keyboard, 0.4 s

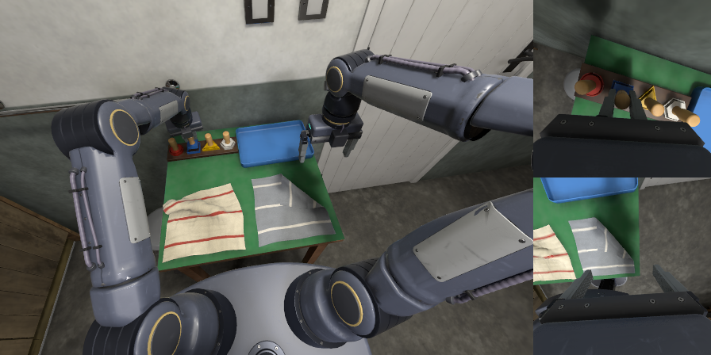R 151 452 373, 0 100 0, 99 0 15, 110. L -291 625 599, -11 96 27, 93 0 37, 23. Base. Camera 700, 0 83 55, 100 0 0

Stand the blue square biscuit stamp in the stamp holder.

L> a1 f8 s1 q1 x23
